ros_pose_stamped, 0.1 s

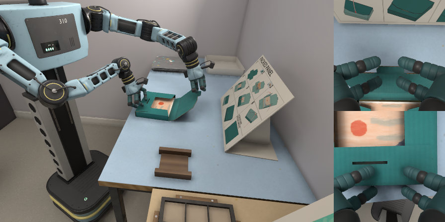R 390 179 20, 39 14 -91, 33 -94 0, 39, tips 19 -28 112, 19 27 112, -19 27 111, -19 -27 112. L 646 308 115, 37 15 -92, 35 -93 -1, 22, tips 19 19 108, 19 -19 108, -19 -19 108, -19 18 108. Base. Camera 910 -458 532, -42 72 -56, 85 52 3
right_pose: {position: {x: 0.3903, y: 0.1793, z: 0.0200}, orientation: {x: -0.963, y: -0.166, z: -0.210, w: 0.035}}
right_gripper: {position: 0.0392}
right_thumb: {thumb_x: 0.0194, thumb_y: -0.0281, thumb_z: 0.1123}
right_index: {index_x: 0.0186, index_y: 0.0273, index_z: 0.1115}
right_middle: {middle_x: -0.0186, middle_y: 0.0269, middle_z: 0.1112}
right_ring: {ring_x: -0.0186, ring_y: -0.0272, ring_z: 0.1115}
left_pose: {position: {x: 0.6464, y: 0.3082, z: 0.1150}, orientation: {x: -0.963, y: -0.176, z: -0.199, w: 0.040}}
left_gripper: {position: 0.0224}
left_thumb: {thumb_x: 0.0186, thumb_y: 0.0191, thumb_z: 0.1076}
left_index: {index_x: 0.0186, index_y: -0.0194, index_z: 0.1081}
left_middle: {middle_x: -0.0186, middle_y: -0.0189, middle_z: 0.1078}
left_ring: {ring_x: -0.0186, ring_y: 0.0185, ring_z: 0.1077}
base: {forward: 0.0000, left: 0.0000, turn_left: 0.000}

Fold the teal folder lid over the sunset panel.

right_pose: {position: {x: 0.3899, y: 0.1789, z: 0.0155}, orientation: {x: -0.964, y: -0.167, z: -0.205, w: 0.034}}
right_gripper: {position: 0.0409}
right_thumb: {thumb_x: 0.0184, thumb_y: -0.0291, thumb_z: 0.1123}
right_index: {index_x: 0.0186, index_y: 0.0299, index_z: 0.1136}
right_middle: {middle_x: -0.0186, middle_y: 0.0269, middle_z: 0.1111}
right_ring: {ring_x: -0.0186, ring_y: -0.0277, ring_z: 0.1114}
left_pose: {position: {x: 0.6486, y: 0.3070, z: 0.0992}, orientation: {x: -0.980, y: -0.179, z: -0.079, w: 0.014}}
left_gripper: {position: 0.0099}
left_thumb: {thumb_x: 0.0186, thumb_y: 0.0121, thumb_z: 0.1046}
left_index: {index_x: 0.0186, index_y: -0.0094, index_z: 0.1031}
left_middle: {middle_x: -0.0186, middle_y: -0.0099, middle_z: 0.1028}
left_ring: {ring_x: -0.0186, ring_y: 0.0095, ring_z: 0.1027}
